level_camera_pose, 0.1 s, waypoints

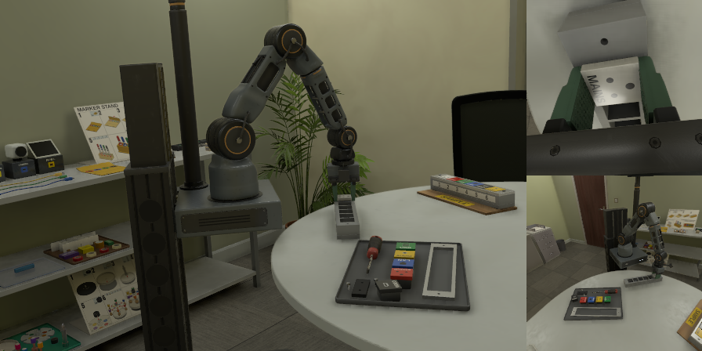R 225 430 1718, 0 100 0, 99 0 -10, 42. Base. Camera 483, -1 20 98, 100 7 0
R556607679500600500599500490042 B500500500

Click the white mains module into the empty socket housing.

R556608679501600501599499490052
